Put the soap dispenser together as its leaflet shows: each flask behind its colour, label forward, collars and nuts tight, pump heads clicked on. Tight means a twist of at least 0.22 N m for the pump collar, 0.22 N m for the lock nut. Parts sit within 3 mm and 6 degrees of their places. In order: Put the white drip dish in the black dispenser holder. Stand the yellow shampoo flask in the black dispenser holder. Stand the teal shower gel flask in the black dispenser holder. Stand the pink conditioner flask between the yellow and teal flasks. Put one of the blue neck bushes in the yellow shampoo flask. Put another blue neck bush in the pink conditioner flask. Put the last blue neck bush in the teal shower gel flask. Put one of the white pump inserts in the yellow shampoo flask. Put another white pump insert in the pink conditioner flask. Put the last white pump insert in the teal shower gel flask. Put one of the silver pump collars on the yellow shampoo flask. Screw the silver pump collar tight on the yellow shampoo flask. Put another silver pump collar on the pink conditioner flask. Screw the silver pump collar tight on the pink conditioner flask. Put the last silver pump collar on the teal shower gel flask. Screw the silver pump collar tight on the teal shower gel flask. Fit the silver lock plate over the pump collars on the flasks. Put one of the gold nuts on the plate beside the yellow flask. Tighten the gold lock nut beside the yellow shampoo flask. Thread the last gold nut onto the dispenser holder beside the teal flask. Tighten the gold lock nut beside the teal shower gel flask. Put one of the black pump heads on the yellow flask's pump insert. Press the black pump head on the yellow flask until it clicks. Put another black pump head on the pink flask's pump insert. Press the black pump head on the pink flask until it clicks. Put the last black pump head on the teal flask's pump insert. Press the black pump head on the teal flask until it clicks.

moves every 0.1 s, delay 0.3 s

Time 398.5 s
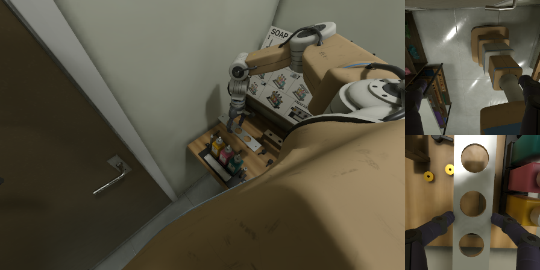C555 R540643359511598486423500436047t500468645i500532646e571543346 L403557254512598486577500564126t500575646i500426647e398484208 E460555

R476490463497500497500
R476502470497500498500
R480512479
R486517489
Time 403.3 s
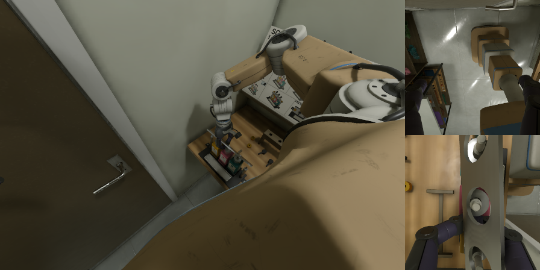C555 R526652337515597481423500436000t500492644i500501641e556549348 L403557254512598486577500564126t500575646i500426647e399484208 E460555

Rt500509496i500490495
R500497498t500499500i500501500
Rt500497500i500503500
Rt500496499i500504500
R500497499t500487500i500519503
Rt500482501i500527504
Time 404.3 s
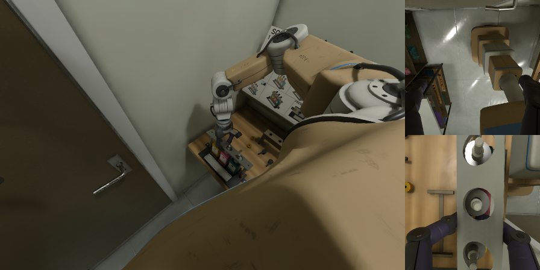C555 R526652337515597481423500436031t500474646i500521645e556549348 L403557254512598486577500564126t500575646i500426647e399484208 E460555

Ri500493500
Rt500504500i500492500
Ri500493500
Rt500501500
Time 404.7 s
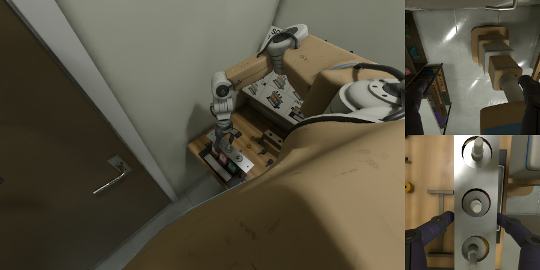C555 R526652337515597481423500436053t500468646i500537646e556549348 L403557254512598486577500564126t500575646i500426647e399484208 E460555

Rt500502500
Rt500509498i500488497
Rt500515496i500479494
Rt500511497i500484496
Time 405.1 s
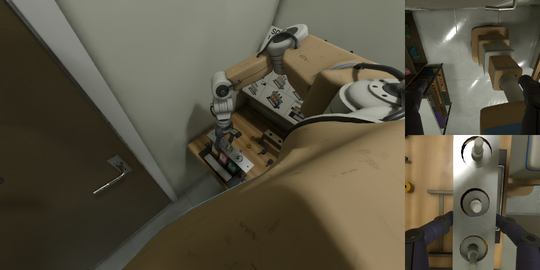C555 R526652337515597481423500436042t500471646i500530646e556549348 L403557254512598486577500564126t500575646i500426647e399484208 E460555

Rt500499500i500501500
Rt500493501i500510502
Rt500491501i500512502
Rt500491501i500512502
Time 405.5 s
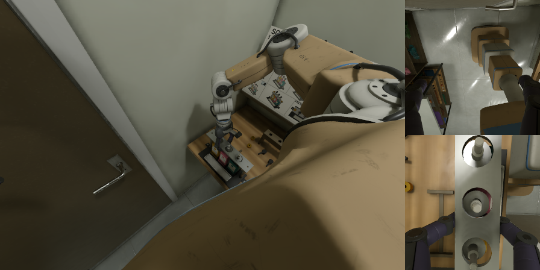C555 R526652337515597481423500436026t500478645i500520644e556549348 L403557254512598486577500564126t500575646i500426647e399484208 E460555

Rt500486501i500516501
Ri500515500
Ri500513500
Ri500503500
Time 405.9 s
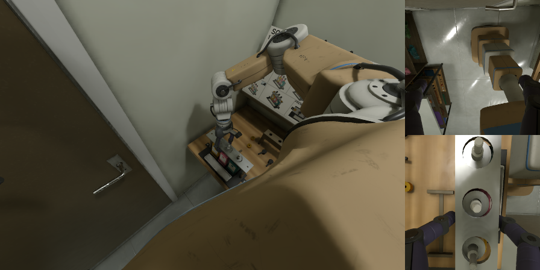C555 R526652337515597481423500436049t500468646i500533646e556549348 L403557254512598486577500564126t500575646i500426647e399484208 E460555

Ri500497500
hold
hold
hold
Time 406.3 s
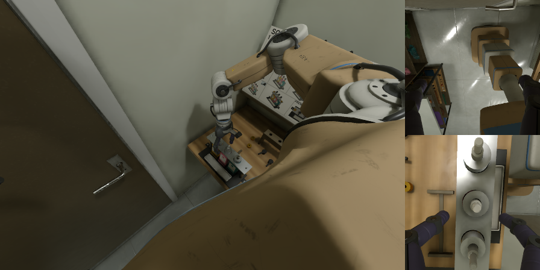C555 R526652337515597481423500436071t500458646i500546647e556549348 L403557254512598486577500564126t500575646i500426647e399484208 E460555

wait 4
R500498500
R499496502
R498494504
R497493506
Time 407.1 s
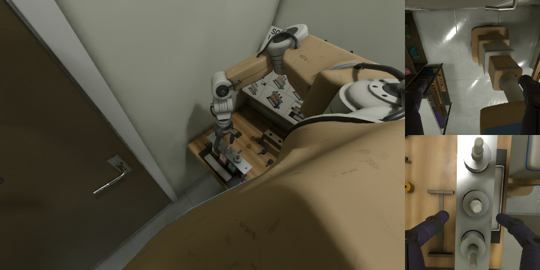C555 R526652337515597481423500436067t500458646i500542647e556549348 L403557254512598486577500564126t500575646i500426647e399484208 E460555

R497493508
R498493508
R498494505
R498495503
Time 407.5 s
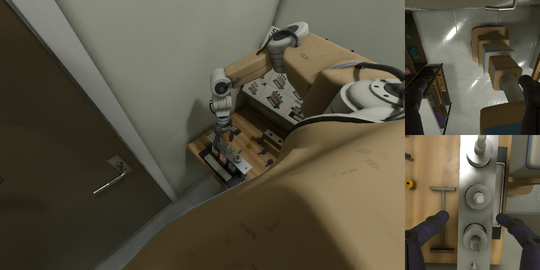C555 R525650340515597481423499436067t500458646i500542647e555548348 L403557254512598486577500564126t500575646i500426647e399484208 E460555

hold
hold
hold
R501488499
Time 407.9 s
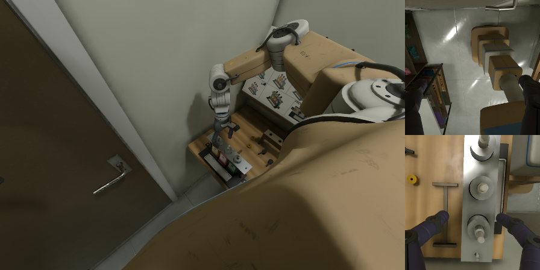C555 R524648342515597481423499436067t500458646i500542647e555546348 L403557254512598486577500564126t500575646i500426647e399484208 E460555

R501476499501501500500
R502473500502508498500
R504474503504517496500
R507476507506523495500e505483500
R509479509507526495500e505481500
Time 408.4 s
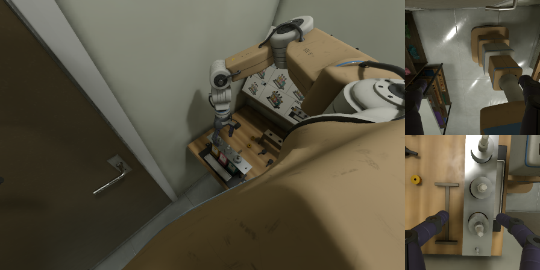C555 R524643343515597482423500436067t500458646i500542647e557544349 L403557254512598486577500564126t500575646i500426647e399484208 E460555

R511489511507528495500
R512503513507528495500
R513514514508530495500
R513519514509532495500
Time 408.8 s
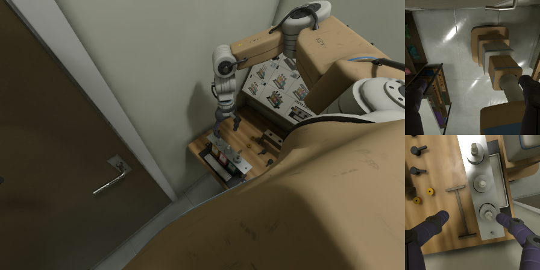C555 R527633346515598485407509464067t500458646i500542647e560537349 L403557254512598486577500564126t500575646i500426647e399484208 E460555

R513521514510534495500
R513522514511535495500
R513523513511535496500
R513522513511534497500
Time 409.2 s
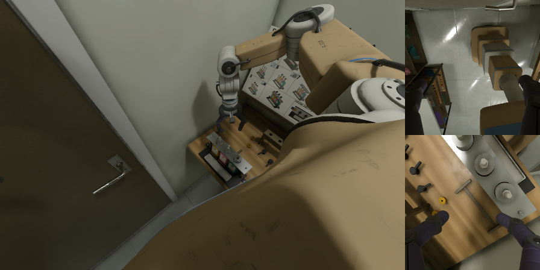C555 R533640353517598490403519517067t500458646i500542647e563541348 L403556254512598486577500564126t500575646i500426647e399484208 E460555

R513522514512534498500
R513522514512534498500
R513521514511534499500
R512520513511533500500
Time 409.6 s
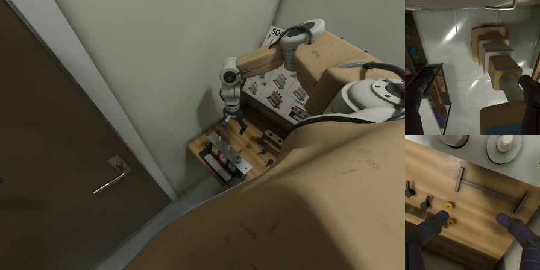C555 R538649359519598495423518561067t500458646i500542647e563547348 L403556254512598486577500564126t500575646i500426647e399484208 E460555

R511516511510527500500
R507511507508520500500
R504505503504511500500
R501500500
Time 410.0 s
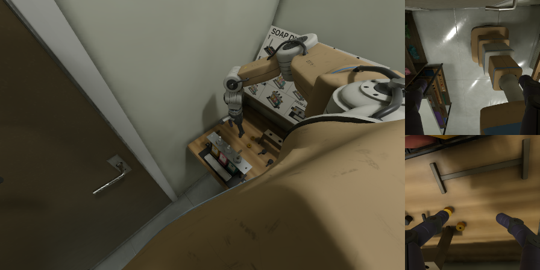C555 R544659366520598500464507593067t500458646i500542647e564554346 L403556254512598486577500564126t500575646i500426647e399484208 E460555

hold
hold
B499500500
B491496500
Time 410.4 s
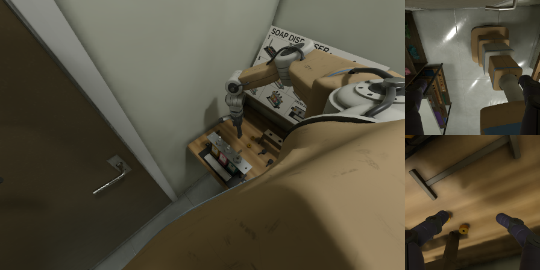C555 R546663369521598503482501598067t500458646i500542647e564556345 L403556254512598486577500564126t500575646i500426647e399484208 E460555

B478490500
B467486499
B465486499
B472488500
B485493500
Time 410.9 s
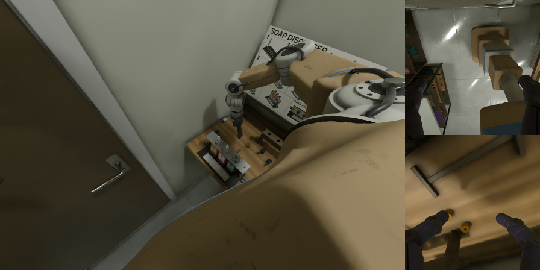C555 R547662368521598503482501598067t500458646i500542647e569556343 L404557253512598486577500564126t500575646i500426647e403484205 E460555

R493500502500500499500
hold
hold
hold
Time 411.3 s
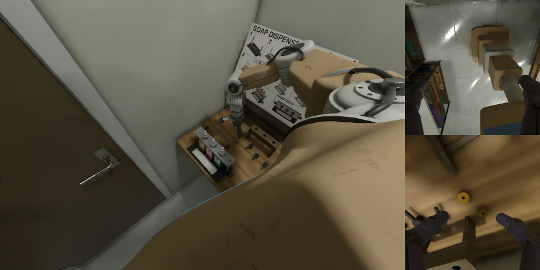C555 R544663370520598503482500598067t500458646i500542647e560557347 L402556255511598486577500564126t500575646i500426647e396484210 E460555

R506497496
hold
hold
hold
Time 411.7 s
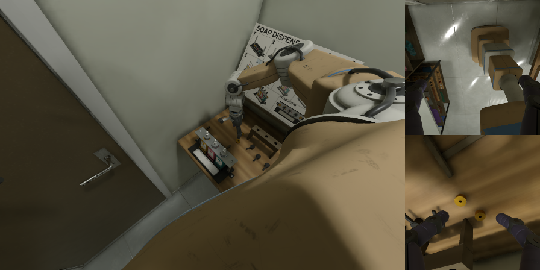C555 R546663368521598503482501598067t500458646i500542647e565556345 L404556254512598486577500564126t500575646i500426647e400484208 E460555

hold
R508500505501500497500t500505500i500495500
R516503511501500494500t500512500i500488500
R518508513502501491500t500512500i500488500
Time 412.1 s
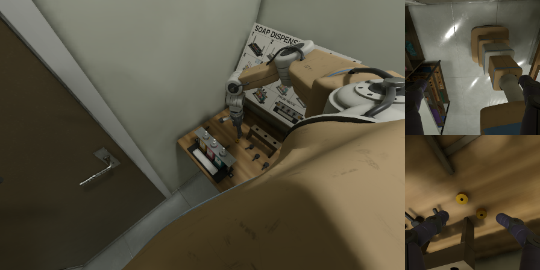C555 R545663369521598503482501598067t500458646i500542647e563556346 L403556254512598486577500564126t500575646i500426647e399484208 E460555

R515512512503501489500t500511500i500488500
R510514509503500490500t500508498i500489498
R506513505502500491500t500503500i500496500
R503507501t500509498i500489498
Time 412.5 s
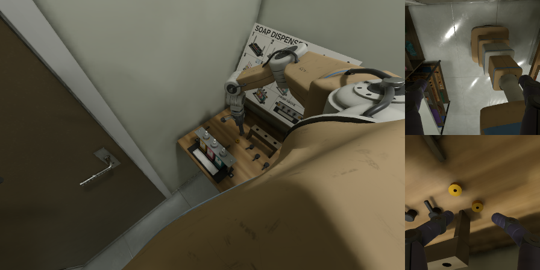C555 R551665373529596504483501599049t500468646i500533647e559559345 L403556254511598486577500564126t500575646i500426647e399484208 E460555

R501501499t500499501i500501501
hold
hold
R502507497501499500500t500498500
